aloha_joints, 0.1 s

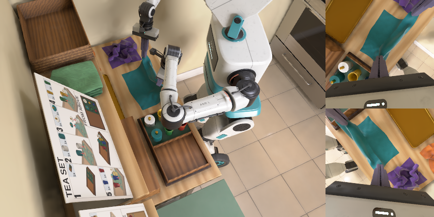R joints 118 50 -123 112 105 -61 -11, 448 -188 132, 10 21 -97, 91 -42 0, 1. L joints 90 20 -88 119 -101 88 -107, 376 7 133, 20 -9 -98, -42 -91 0, 2. Torso joints 289. Base. Camera 435 778 1230, -5 -49 -87, -100 6 3
[1.575, 0.354, -1.535, 2.069, -1.762, 1.539, -1.861, 0.02, 2.062, 0.876, -2.148, 1.963, 1.838, -1.057, -0.188, 0.01, 0.289, 0.000, 0.000, 0.000]

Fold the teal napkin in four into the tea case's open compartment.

[1.554, 0.333, -1.553, 2.086, -1.776, 1.536, -1.822, 0.00, 2.057, 0.889, -2.169, 2.005, 1.801, -1.058, -0.153, 0.00, 0.289, 0.000, 0.000, 0.000]
